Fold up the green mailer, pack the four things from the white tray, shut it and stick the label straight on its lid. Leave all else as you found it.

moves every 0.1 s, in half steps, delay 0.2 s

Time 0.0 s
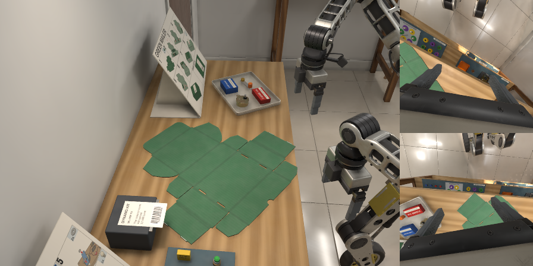C540 R577668483500600500519500402110e623596536 L578677393500600500519500402110e618632334

hold
B505500497
B518500489
B535499479
B547499472
B551499469
B547499471
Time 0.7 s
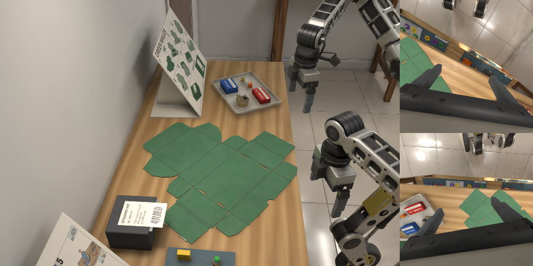C540 R568668486500600500514500401110e616596537 L563677397500600500514500401110e600632336

B535499478
B518499489
B504500490
B498500478
B498500460
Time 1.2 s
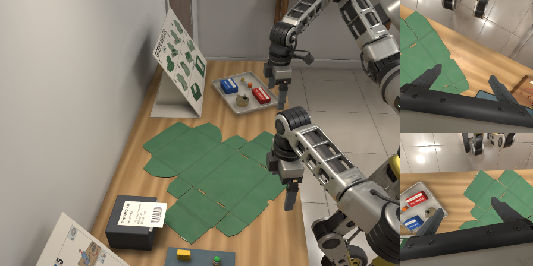C540 R556668492500600500507500400110e608596539 L545677403501600500507500400110e578632339

R500502503 L499500504 B500500447
B500500444
B500500451
B500500467
B501500486
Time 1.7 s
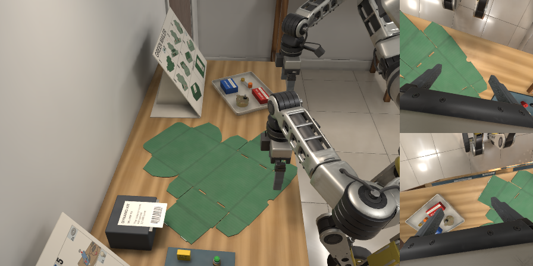C540 R568668506500600500491500400110e624596544 L543677420500600500491500400110e567632351

R497500497 L499502496
hold
hold
hold
hold
